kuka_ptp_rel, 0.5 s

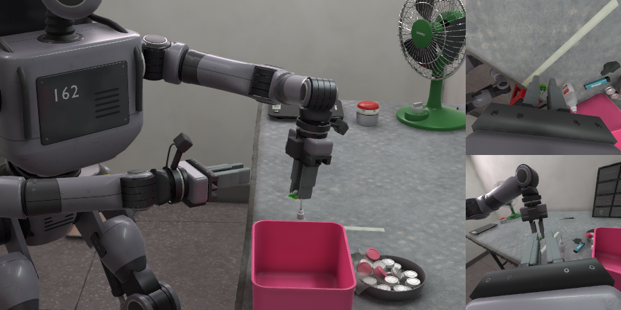R joints 70 20 -74 76 -34 26 -77, 551 88 166, 20 98 -5, 98 -20 1, 16. L joints 80 34 -65 66 82 -102 -72, 554 256 82, -4 -14 -99, 98 -21 -1, 19. Torso joints 229. Camera 1553 -817 754, -69 61 -38, 66 75 1

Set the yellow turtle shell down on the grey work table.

L: PTP_REL {A1 -6.35, A2 3.97, A3 -0.13, A4 3.49, A5 -1.53, A6 4.99, A7 -1.58}
L: GRIP(16.7)
